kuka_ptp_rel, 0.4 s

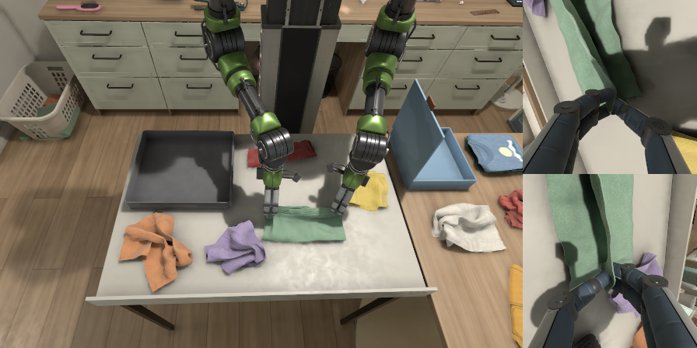R joints -24 -12 92 1 -83 28, 418 -108 49, 59 -4 -80, 80 -5 60, 0, tips 0 -7 146, 12 4 147, -12 6 149. L joints -16 -13 93 -1 -83 -15, 418 101 49, 50 -31 -81, -68 43 -59, 0, tips 0 6 146, 12 -3 148, -12 -4 147. Torso joints 801. Base. Camera 828 -177 868, -55 5 -83, 4 100 3

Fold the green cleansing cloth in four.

R: PTP_REL {A1 0.40, A2 0.76, A3 -2.27, A4 1.18, A5 -0.46, A6 -0.57}
L: PTP_REL {A1 -1.05, A2 0.75, A3 -2.09, A4 -0.56, A5 -0.98, A6 1.21}
